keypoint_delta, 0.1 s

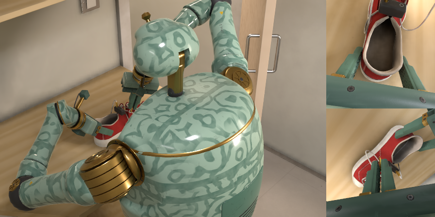R -112 884 1289, -29 95 13, -94 -26 -21, 5. L -221 982 1296, 52 67 53, 71 0 -71, 63. Base. Camera 1041, -1 57 82, 100 1 0

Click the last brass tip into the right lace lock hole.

R488502498490487539500493534 L500500500493499507507499493 B500500500
